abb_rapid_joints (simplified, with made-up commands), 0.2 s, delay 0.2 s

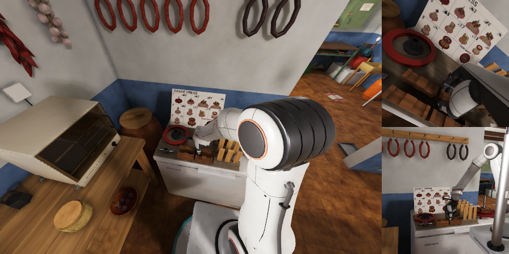R joints -29 16 129 -61 20 77, 512 214 899, -14 0 -99, 99 -2 -14, 22, tips 22 45 176, 33 89 178, 9 89 177, -14 57 89, -30 56 80. Torso joints 569. Base. Head 12 46. Camera 20 174 1636, 68 14 -72, 20 -98 0
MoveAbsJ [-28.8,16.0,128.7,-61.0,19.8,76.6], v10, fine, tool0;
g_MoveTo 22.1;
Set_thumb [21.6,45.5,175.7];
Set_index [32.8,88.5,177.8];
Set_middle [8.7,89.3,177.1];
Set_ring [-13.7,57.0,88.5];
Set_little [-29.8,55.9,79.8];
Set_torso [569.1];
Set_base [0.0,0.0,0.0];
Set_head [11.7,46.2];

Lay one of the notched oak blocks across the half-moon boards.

MoveAbsJ [-28.8,15.3,128.6,-59.2,20.3,74.5], v40, fine, tool0;
g_MoveTo 7.2;
Set_thumb [24.8,77.7,163.7];
Set_index [30.6,72.4,172.1];
Set_middle [7.6,72.3,170.2];
Set_ring [-13.6,57.9,83.1];
Set_little [-29.7,57.2,75.5];
